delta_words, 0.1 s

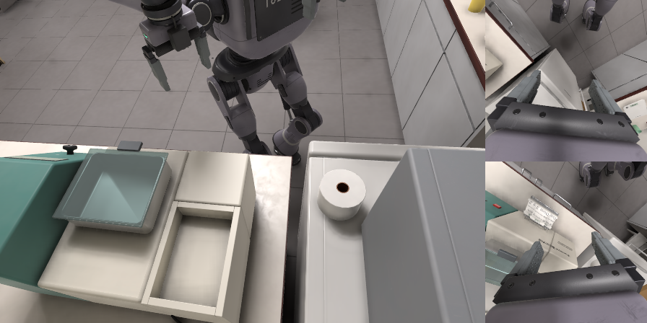R -170 377 505, 0 100 0, 81 0 59, 94. L 152 356 677, 0 100 0, 81 0 59, 94. Camera 648, -10 82 56, 99 12 0

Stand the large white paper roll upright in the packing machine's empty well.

R down 19 L down 19
